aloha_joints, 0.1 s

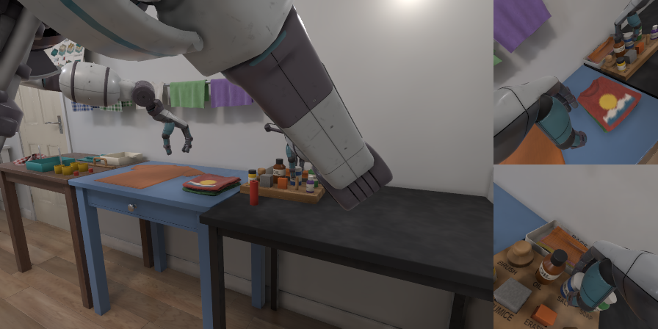R joints 71 14 -46 79 23 -75 31, 872 11 863, 0 -2 -100, 98 18 -1, 37, tips 22 27 153, 30 85 154, 6 85 154. L joints 88 84 -78 117 62 -48 34, 633 433 956, 0 0 -100, -99 15 0, 60, tips 22 -18 153, 30 -98 154, 6 -98 154. Torso joints 482. Base. Camera -110 -418 1120, 81 55 -21, 56 -83 -1
[1.544, 1.461, -1.367, 2.042, 1.086, -0.833, 0.596, 0.50, 0.022, -0.018, 0.153, 0.030, -0.098, 0.154, 0.006, -0.098, 0.154, 1.237, 0.240, -0.811, 1.382, 0.397, -1.301, 0.549, 0.31, 0.022, 0.027, 0.153, 0.030, 0.085, 0.154, 0.006, 0.085, 0.154, 0.482, 0.000, 0.000, 0.000]

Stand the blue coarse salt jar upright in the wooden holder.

[1.544, 1.461, -1.367, 2.042, 1.086, -0.833, 0.596, 0.51, 0.022, -0.018, 0.153, 0.029, -0.099, 0.154, 0.006, -0.098, 0.154, 1.234, 0.240, -0.812, 1.381, 0.395, -1.298, 0.550, 0.19, 0.024, 0.050, 0.147, 0.030, 0.069, 0.150, 0.006, 0.077, 0.152, 0.482, 0.000, 0.000, 0.000]
